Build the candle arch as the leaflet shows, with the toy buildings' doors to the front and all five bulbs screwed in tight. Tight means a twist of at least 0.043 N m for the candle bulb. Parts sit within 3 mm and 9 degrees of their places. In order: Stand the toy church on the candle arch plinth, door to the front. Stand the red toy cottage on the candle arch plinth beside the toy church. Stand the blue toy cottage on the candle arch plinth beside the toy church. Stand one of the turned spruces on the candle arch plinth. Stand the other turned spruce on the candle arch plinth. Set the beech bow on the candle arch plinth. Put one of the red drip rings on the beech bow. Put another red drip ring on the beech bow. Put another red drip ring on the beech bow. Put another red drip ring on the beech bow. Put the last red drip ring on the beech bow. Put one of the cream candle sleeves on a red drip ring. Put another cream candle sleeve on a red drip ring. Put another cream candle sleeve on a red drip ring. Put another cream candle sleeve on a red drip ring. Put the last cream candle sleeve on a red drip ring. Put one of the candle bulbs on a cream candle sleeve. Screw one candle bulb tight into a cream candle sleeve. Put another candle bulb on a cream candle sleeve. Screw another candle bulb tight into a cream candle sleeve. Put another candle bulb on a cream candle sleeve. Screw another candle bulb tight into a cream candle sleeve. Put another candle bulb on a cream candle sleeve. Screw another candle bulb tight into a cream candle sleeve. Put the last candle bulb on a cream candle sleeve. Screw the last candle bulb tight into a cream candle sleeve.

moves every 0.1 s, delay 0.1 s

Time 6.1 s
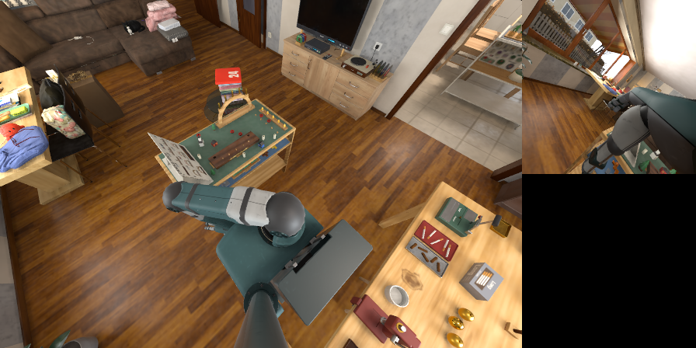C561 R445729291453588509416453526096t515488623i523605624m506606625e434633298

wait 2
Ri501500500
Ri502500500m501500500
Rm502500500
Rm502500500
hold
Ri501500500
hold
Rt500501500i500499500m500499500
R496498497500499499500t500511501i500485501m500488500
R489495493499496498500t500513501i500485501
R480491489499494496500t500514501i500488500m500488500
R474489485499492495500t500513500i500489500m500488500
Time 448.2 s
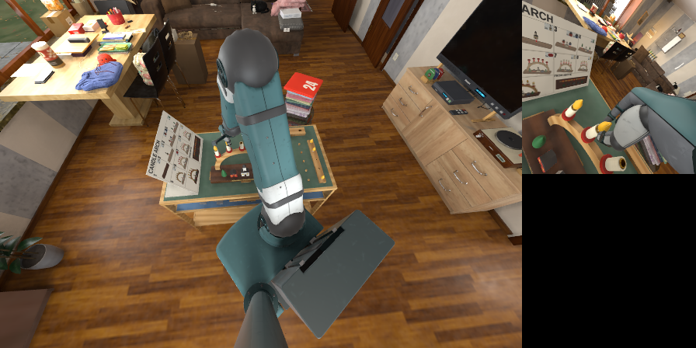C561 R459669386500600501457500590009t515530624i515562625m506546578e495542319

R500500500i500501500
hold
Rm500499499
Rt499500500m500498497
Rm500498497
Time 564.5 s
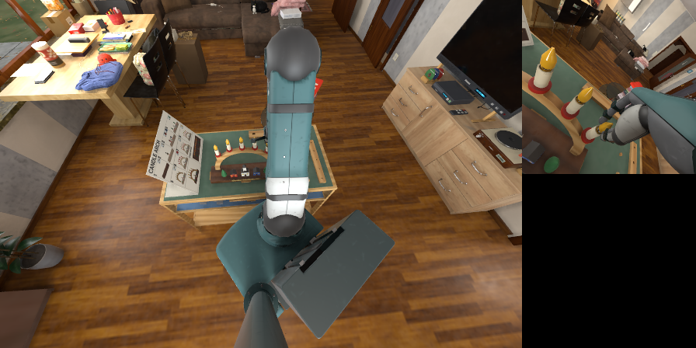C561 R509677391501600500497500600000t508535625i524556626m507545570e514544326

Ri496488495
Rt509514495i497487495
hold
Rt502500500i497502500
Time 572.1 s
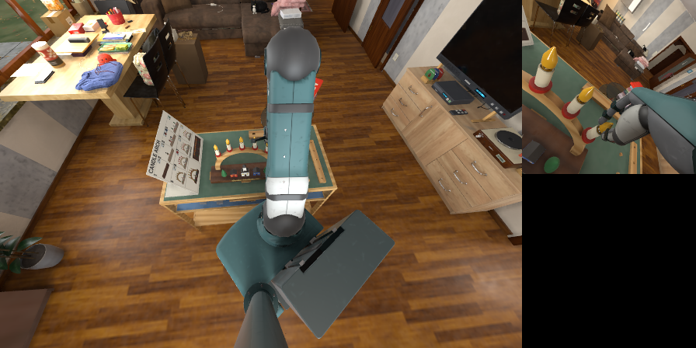C561 R509677391501600500497500600000t507536624i524555626m507545570e514544326

Rt511512496i495490495
Rt511512495
Rt510514495i497488495
hold
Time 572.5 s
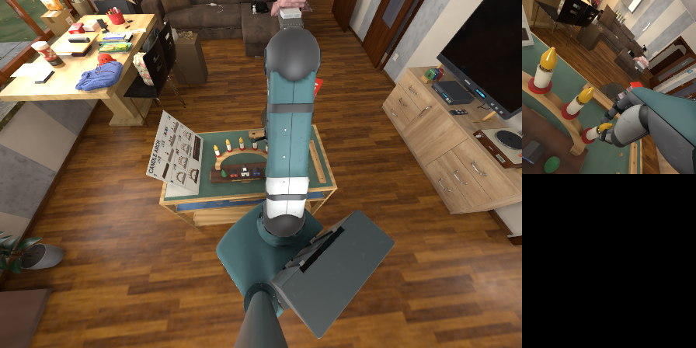C561 R509677391501600500497500600003t511533625i520558626m507545570e514544326

hold
Rt502499499i498502500
Rt501496499i498505500
Rt500496499
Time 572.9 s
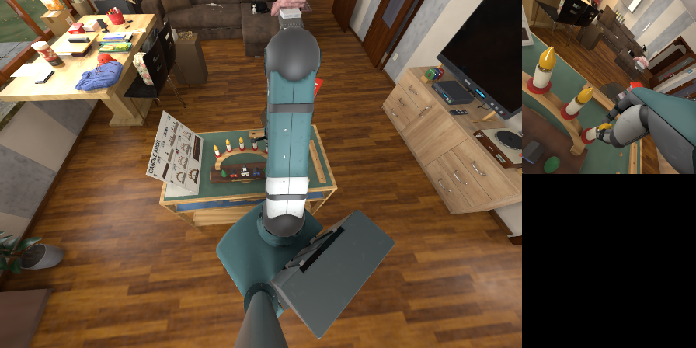C561 R509677391501600500497500600005t516532625i517559626m507545570e514544326

Rt495498500i503503500
Rt490501500i509499500
Rt487505500i512496500
Rt491507500i509494500
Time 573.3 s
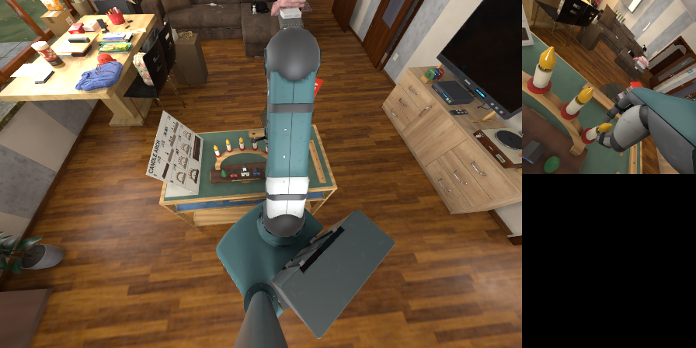C561 R509677391501600500497500600010t511529624i520563626m507545570e514544326

Rt498508500i502492499
Rt506511499i496489497
Rt510513498i493486496
Rt512508499i495491497
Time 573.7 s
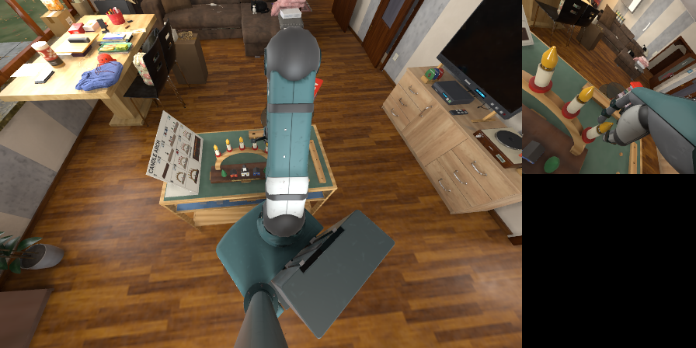C561 R509677391501600500497500600000t504538624i527554625m507545570e514544326

hold
R500501500t511508498i496491496
Rt511510496
R500501500i495490495
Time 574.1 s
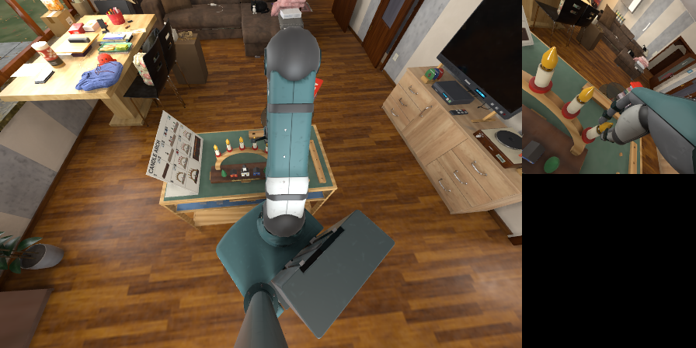C561 R509677391501600500497500600000t508536625i524555626m507545570e514544326

Rt510512495
Rt510513495i497488495
Rt508515495i498487495
hold
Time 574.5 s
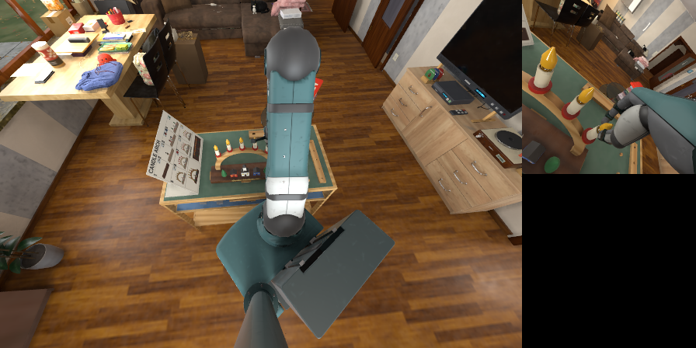C561 R509677391501600500497500600003t513533624i519558626m507545570e514544327

Rt502500500i498501500
Rt500497499i499504500
Rt499496499i499505499
Rt496497499i502504499
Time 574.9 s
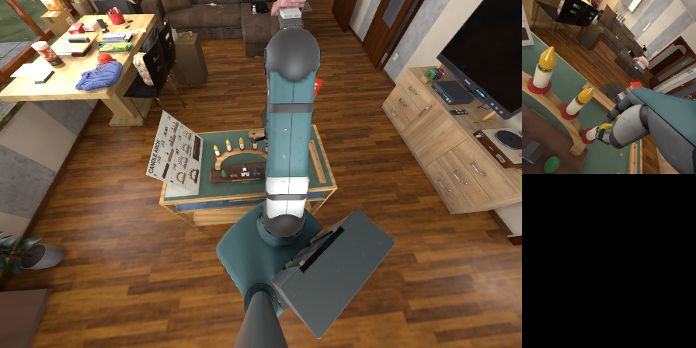C561 R509677391501600500497500600007t517531624i515560626m507545570e514544327

Rt491500500i507501500
Rt488504500i512497500
Rt489506500i511494500
Rt495507500i505493500
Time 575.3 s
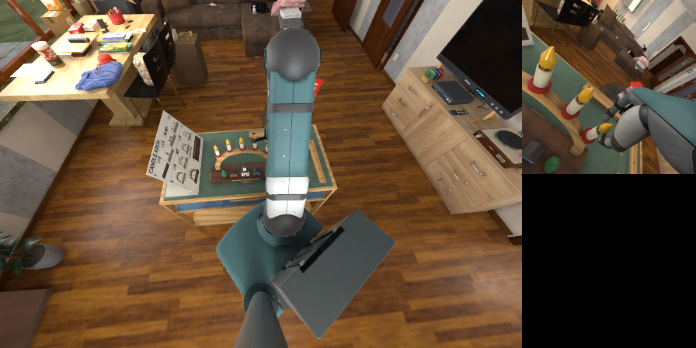C561 R509678391501600500497500600009t508530624i523563625m507545570e514544327

Rt503510500i498490499
Rt510513498i494487496
Rt511512498i494487496
Rt511507499i495492497
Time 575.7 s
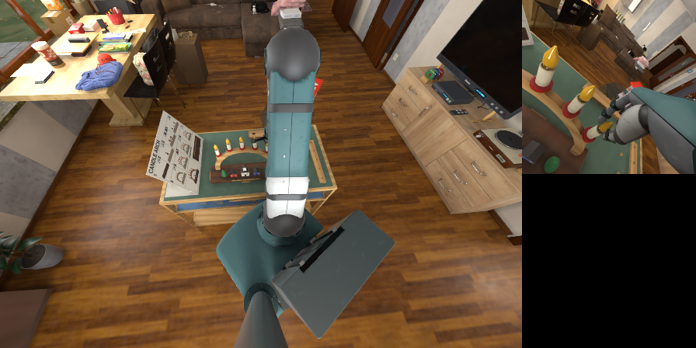C561 R509678391501600500497500600000t505539624i526554625m507545570e514544327

Rt511507498
Ri496491496
Rt511510496i496490495
Ri496489495
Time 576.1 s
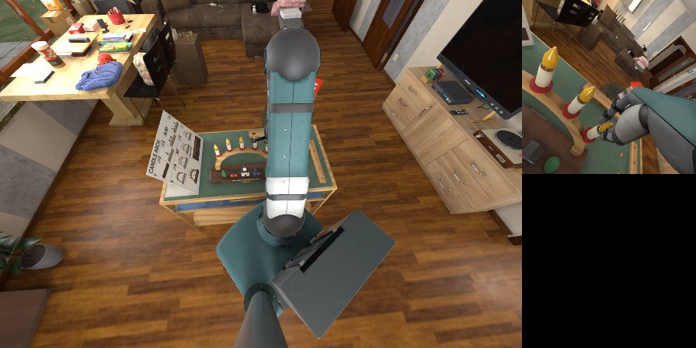C561 R509677391501600500497500600000t508536625i524556626m507545570e514544327

Rt510512495i496489495
Rt509514495i497488495
hold
hold
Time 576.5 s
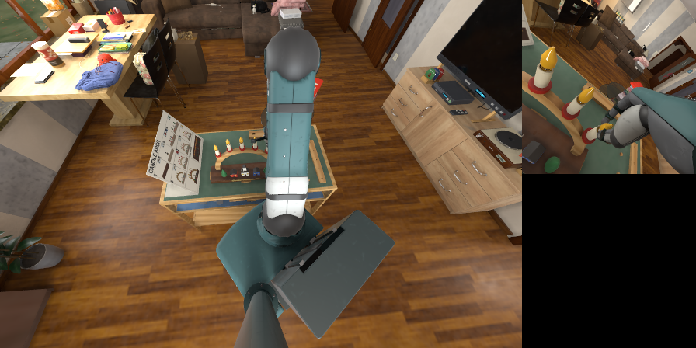C561 R509678391501600500497500600003t515533624i518558626m507545570e514544327

Rt500498499i498503500
Rt499495500i498506500
R500500500t498496500i500505500
Rt493498500i505502500
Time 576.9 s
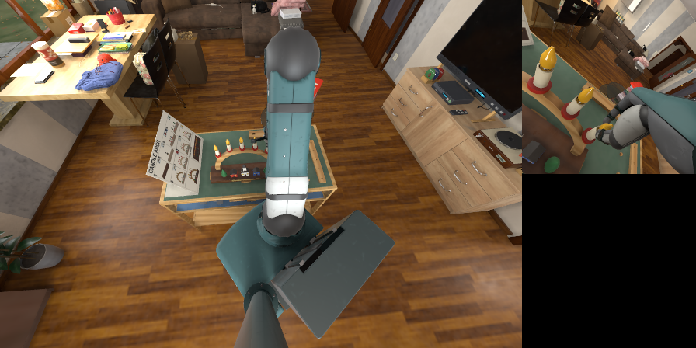C561 R509678391501600500497500600007t517531624i516561626m507545570e514544327

Rt489502500i510498500
Rt487505500i511495500
Rt492507500i508493500
Rt500509499i501492499
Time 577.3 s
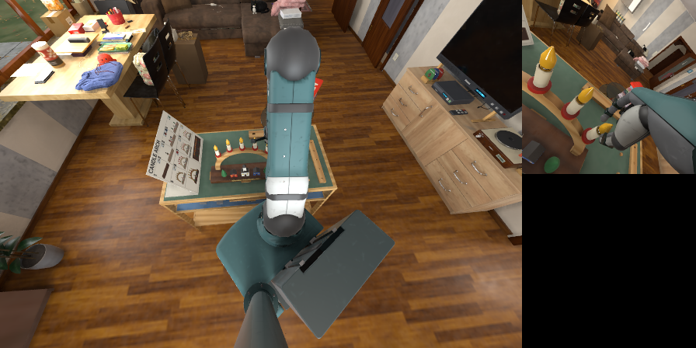C561 R509678391501600500497500600007t506531624i525561626m507545570e514544327

Rt508512498i495488497
Rt511513497i493486495
Rt511507499i495491497
hold
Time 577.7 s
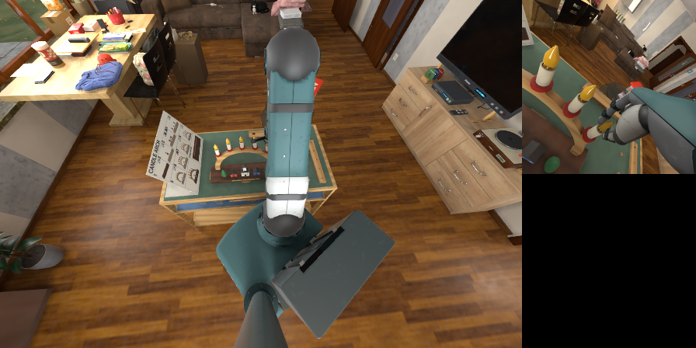C561 R509678391501600500497500600000t506539624i526554625m507545570e514544327

Rt511507498i496491496
Rt510509497i496490495
Rt510510496i495490495
hold
